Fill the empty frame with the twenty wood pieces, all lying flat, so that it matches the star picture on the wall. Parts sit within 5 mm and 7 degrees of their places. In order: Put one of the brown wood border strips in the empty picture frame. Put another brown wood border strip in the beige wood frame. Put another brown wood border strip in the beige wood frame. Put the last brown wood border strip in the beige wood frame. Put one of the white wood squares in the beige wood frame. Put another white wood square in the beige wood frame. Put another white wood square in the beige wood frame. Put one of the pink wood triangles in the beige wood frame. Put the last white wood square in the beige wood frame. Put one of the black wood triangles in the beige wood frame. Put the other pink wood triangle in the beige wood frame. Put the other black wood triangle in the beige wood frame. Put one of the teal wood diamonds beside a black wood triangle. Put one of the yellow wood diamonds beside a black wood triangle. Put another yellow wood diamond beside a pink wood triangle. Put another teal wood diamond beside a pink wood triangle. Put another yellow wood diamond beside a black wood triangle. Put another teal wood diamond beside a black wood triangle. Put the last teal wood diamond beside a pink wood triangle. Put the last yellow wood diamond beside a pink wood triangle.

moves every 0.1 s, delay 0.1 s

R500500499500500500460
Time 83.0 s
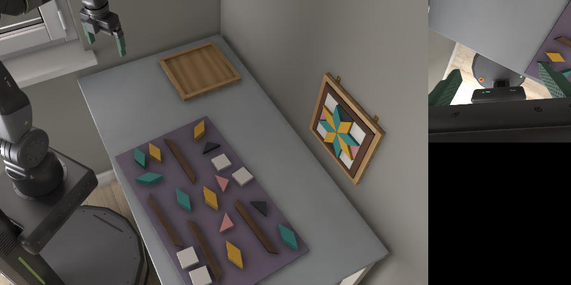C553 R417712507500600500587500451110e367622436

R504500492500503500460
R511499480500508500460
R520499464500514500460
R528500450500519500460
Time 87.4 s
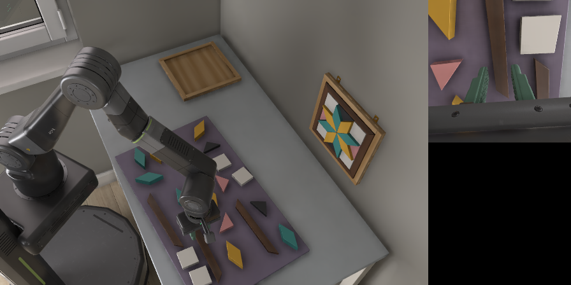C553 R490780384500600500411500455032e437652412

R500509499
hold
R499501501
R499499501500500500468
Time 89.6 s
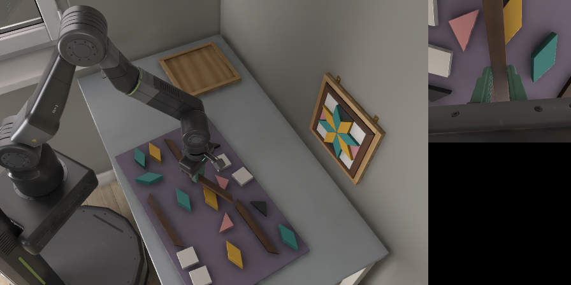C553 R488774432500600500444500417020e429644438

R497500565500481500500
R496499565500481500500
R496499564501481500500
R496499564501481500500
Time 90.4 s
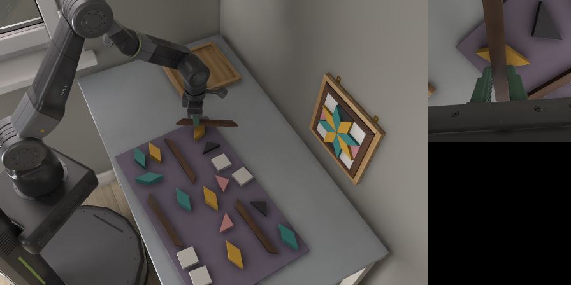C553 R485774489500600500500500400020e424648466

R496499564500481500500
R496499564501481500500
R497499563501482500500
R497499556501484500500
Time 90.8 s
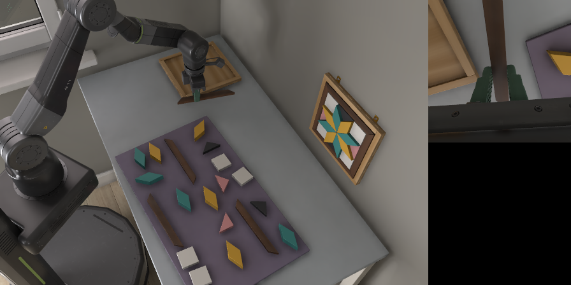C553 R483774517500600499528500404020e422654480

R497501546501486500500
R498503531501490500500
R498505517500494500500
R499504506
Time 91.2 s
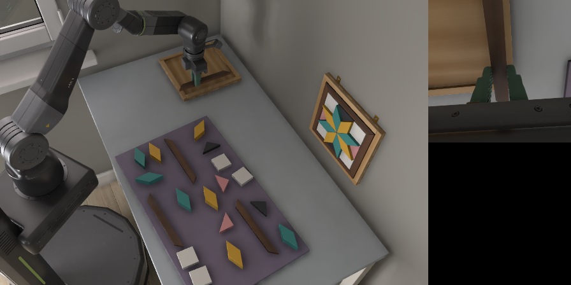C553 R482775535499600500545500411020e421662491

hold
R499499500
hold
hold
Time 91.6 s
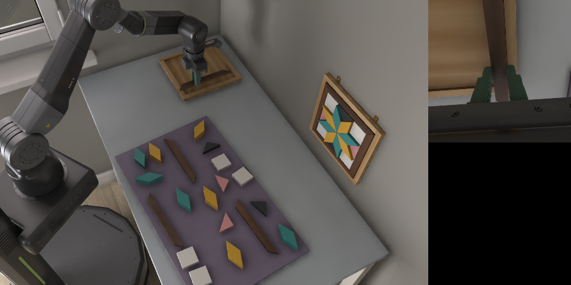C553 R482776536499600500546500411020e421663492

hold
R499499498
hold
R499499498
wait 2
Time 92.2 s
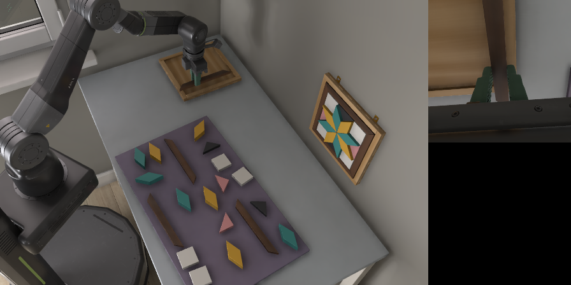C553 R482776535499600499546500411020e421663492

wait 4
R508507506499500502500
R515514510498500503500
R512515508
R504509502
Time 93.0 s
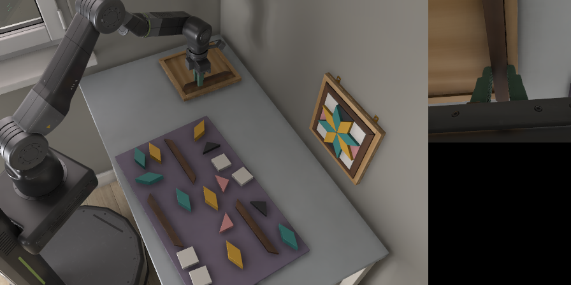C553 R486779538496600498546500411020e424669494

R501504500501500500500
R501502500
R501503500501500498500
R499504499502500496500
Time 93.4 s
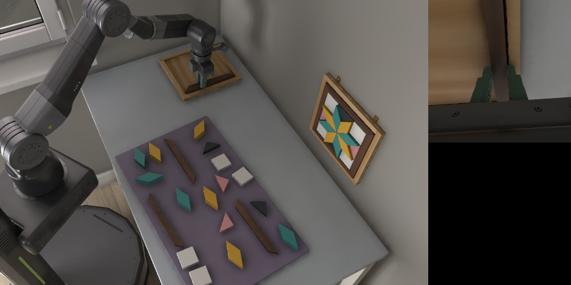C553 R487782539496600498546500411020e426672496

R499503498
R499501497
hold
hold
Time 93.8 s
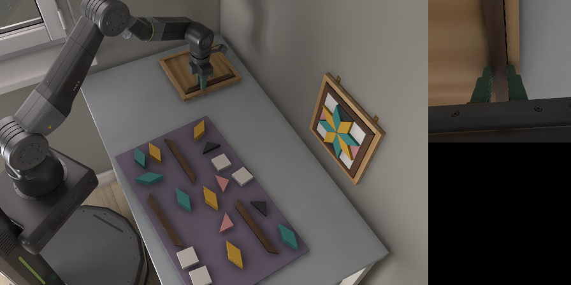C553 R487784538499600500546500411020e426671495

hold
R499499499500500500510
R499499499500500500506
hold
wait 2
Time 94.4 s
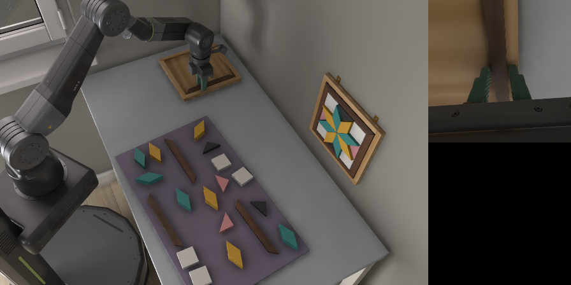C553 R487784538499600500546500411026e426671495

hold
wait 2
R500486496
R502475489500503500500
R507478469500510500500
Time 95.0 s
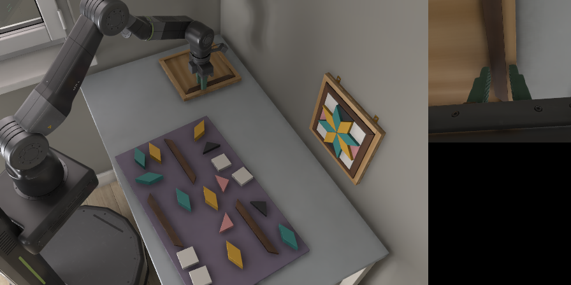C553 R488780537499600500546500411026e425669494

R513489448500516500506
R516495438500519500500
R516497436500519500500
R515499437499519500500
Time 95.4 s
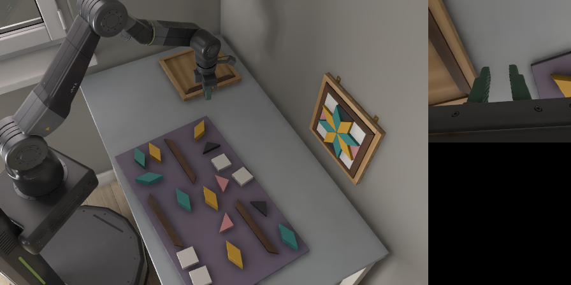C553 R494776515499600500523501403030e428661483

R516500437499519500500
R516499437500520499500
R516499436500520499500
R515499437499519500500
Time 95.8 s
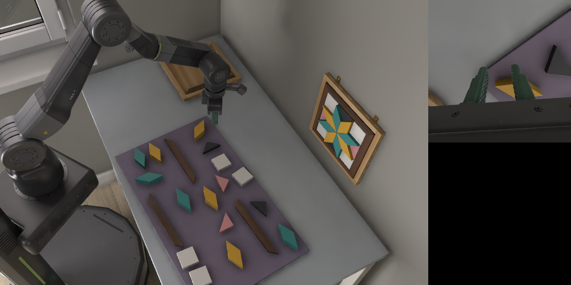C553 R502776487500600501494501400032e433657469

R516499437499519500500
R516499437500519500500
R515499437500519500500
R515499437499520499500
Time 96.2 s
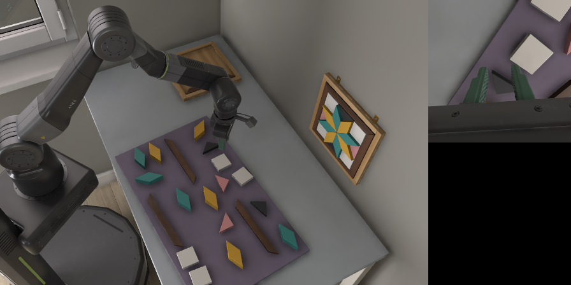C553 R509776460499600501466501406032e439656455

R516499437499520499500
R516499437500519500500
R515499436500519500500
R515499437499519500500
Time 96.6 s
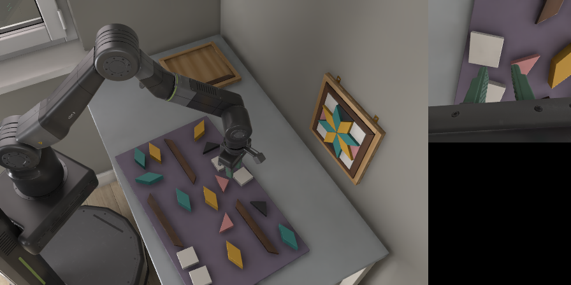C553 R517776432500600501440500420032e444658441

R515499438499519500500
R514501445499517499500
R511503455500514499500
R507506471500510500500
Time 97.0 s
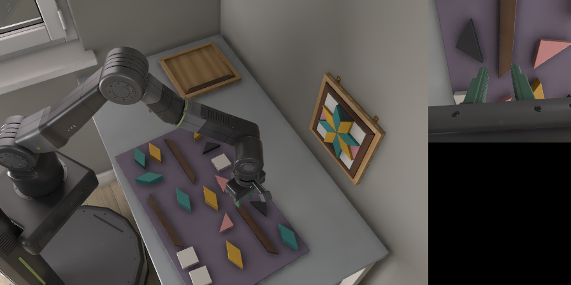C553 R523776407500600500421500439032e449663427

R503508484499506500500
R501505494499503500500
hold
hold
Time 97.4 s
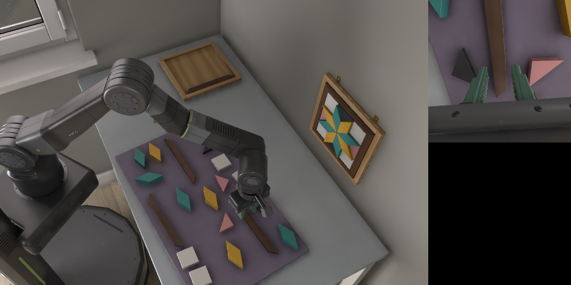C553 R525779401500600500416500446032e452667423

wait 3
R499499501
hold
R499499501
hold
hold
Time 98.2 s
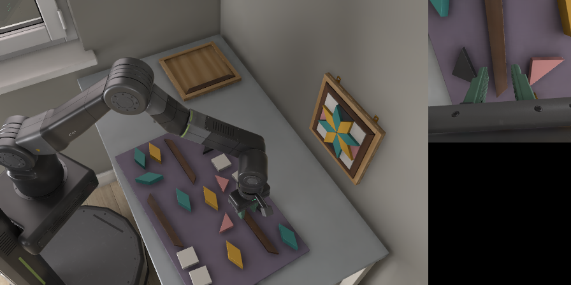C553 R525779401500600500416500446032e452667423

R500507497
R501514495
R501514496
R500508499
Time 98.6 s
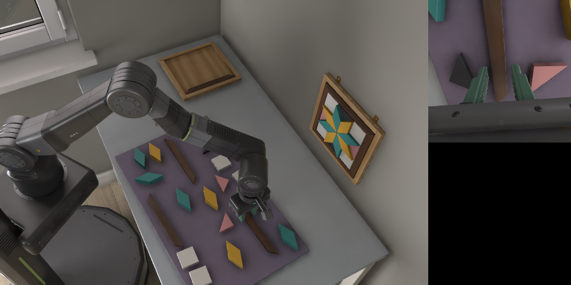C553 R526783400499600500416499446032e453669422

R500503501500500499500
hold
hold
R499499500500500500468
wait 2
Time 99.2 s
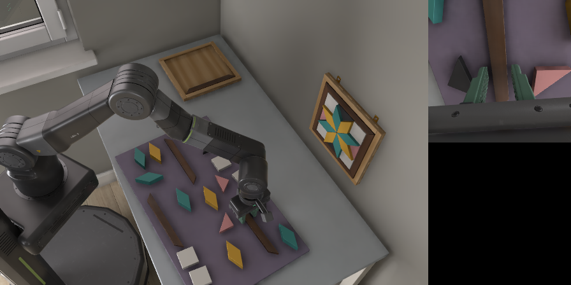C553 R526784400500600500416500446032e454671422

hold
hold
hold
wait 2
R498485501
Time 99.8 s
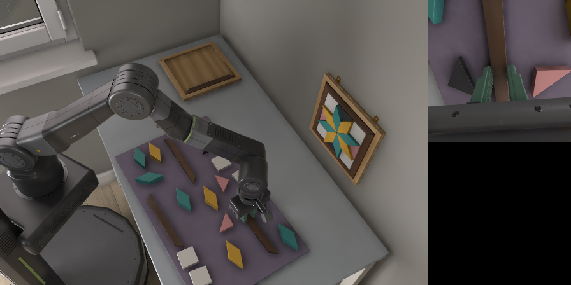C553 R526784400500600500416500446020e454671422

R496473506500499500500
R489472527500494500500
R482481549500488500500
R478489561500485499500
